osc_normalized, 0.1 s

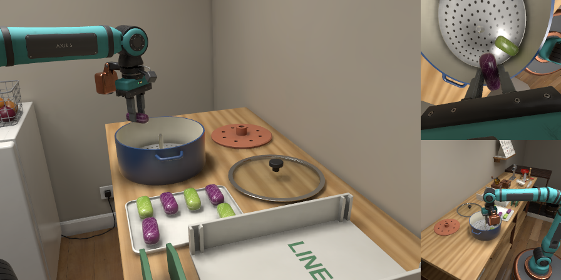R 550 79 1016, 0 0 -100, -87 -50 1, 30. Camera 192 -942 1381, 48 79 -39, 85 -53 -2

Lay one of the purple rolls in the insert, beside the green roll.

[0.000, 0.000, 0.000, 0.000, 0.000, 0.000, 0.48]
